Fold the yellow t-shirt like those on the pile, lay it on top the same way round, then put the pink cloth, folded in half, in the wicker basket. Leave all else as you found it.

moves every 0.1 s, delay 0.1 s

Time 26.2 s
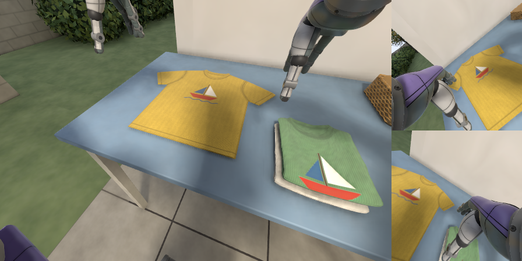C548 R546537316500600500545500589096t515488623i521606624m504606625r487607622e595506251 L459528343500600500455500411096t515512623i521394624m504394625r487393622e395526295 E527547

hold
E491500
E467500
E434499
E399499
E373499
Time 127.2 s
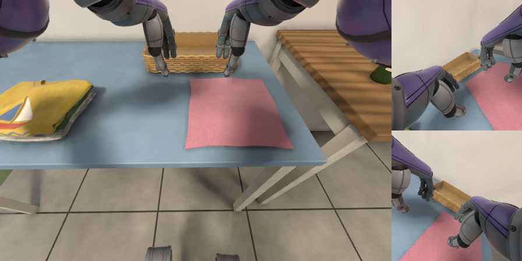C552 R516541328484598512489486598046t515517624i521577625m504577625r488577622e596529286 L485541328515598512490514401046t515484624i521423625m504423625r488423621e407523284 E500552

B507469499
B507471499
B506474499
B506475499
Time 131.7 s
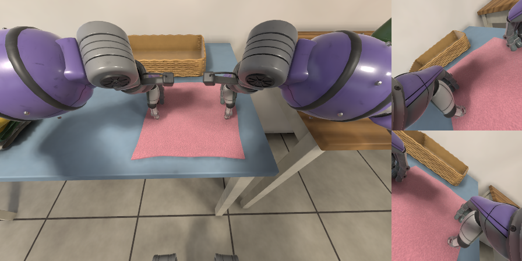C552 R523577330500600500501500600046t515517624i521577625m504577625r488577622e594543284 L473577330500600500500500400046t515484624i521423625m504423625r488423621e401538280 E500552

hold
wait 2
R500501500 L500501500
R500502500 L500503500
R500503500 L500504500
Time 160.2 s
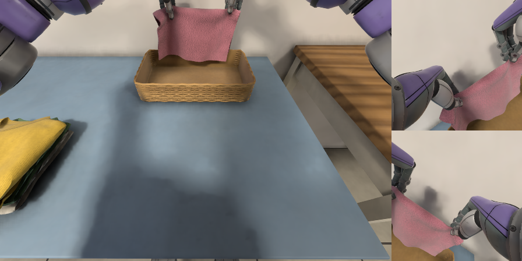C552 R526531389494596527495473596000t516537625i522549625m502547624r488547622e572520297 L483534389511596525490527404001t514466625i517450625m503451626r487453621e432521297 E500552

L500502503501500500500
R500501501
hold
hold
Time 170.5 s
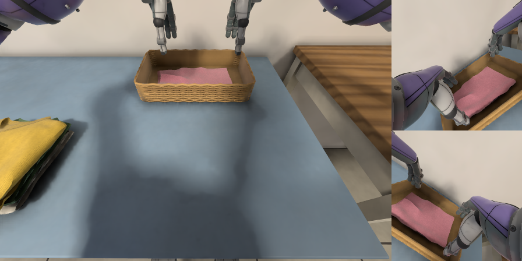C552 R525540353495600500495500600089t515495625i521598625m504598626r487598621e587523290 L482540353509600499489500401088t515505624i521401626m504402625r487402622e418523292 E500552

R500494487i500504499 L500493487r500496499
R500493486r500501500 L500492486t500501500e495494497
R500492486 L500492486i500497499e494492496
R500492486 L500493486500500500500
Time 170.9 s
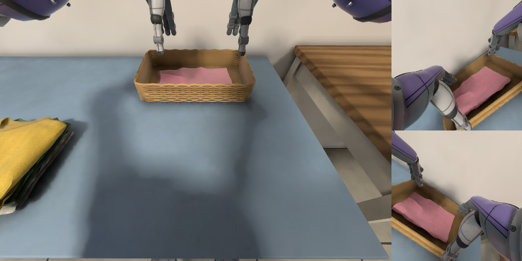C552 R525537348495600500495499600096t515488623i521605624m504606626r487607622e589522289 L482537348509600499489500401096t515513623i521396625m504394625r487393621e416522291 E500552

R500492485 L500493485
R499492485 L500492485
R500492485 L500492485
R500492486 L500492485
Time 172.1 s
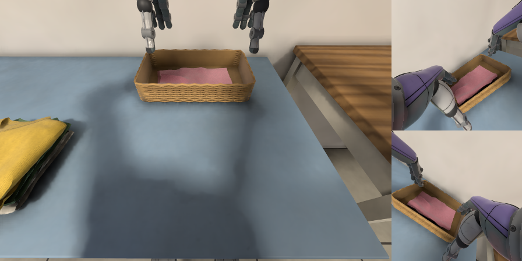C552 R525528331495600500495499600096t515488623i521606624m504606626r487607622e592517287 L482528331509600499490500401096t515512623i521395624m504394625r487393621e412517287 E500552

R500496493499500500500e502491496 L500496493
hold
hold
hold
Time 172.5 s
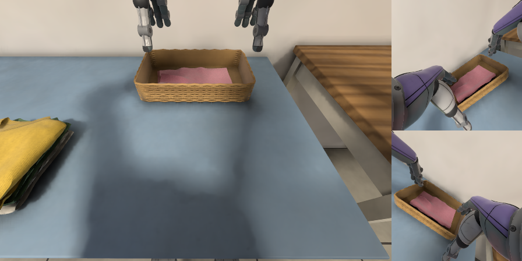C552 R525527329495600500495500600096t515488623i521606624m504606626r487607622e594513285 L482527328509600499489500401096t515512623i521395624m504394625r487393621e411516287 E500552

hold
hold
hold
hold
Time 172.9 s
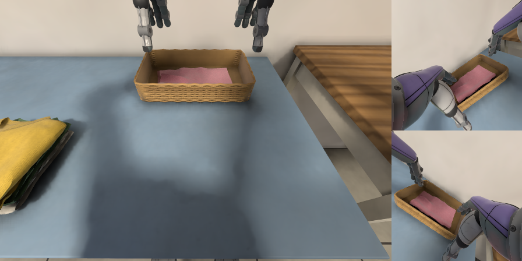C552 R525527329495600499495500600096t515488623i521606624m504606626r487607622e593514285 L482527329509600499490500401096t515512623i521395624m504394625r487393621e411516287 E500552

hold
hold
hold
hold
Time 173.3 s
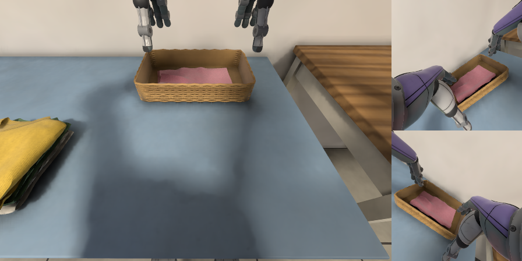C552 R525527329495600499495500600096t515488623i521606624m504606626r487607622e593514285 L482527329509600499490500401096t515512623i521395624m504394625r487393621e411516287 E500552

hold
hold
hold
hold
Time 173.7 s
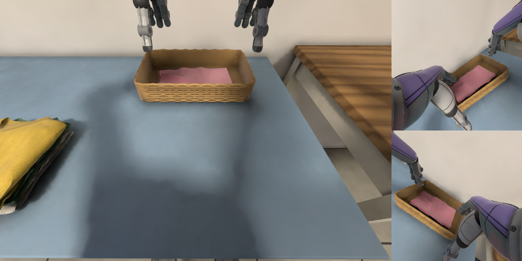C552 R525527329495600499495500600096t515488623i521606624m504606626r487607622e593514285 L482527329509600499490500401096t515512623i521395624m504394625r487393621e411516287 E500552

done
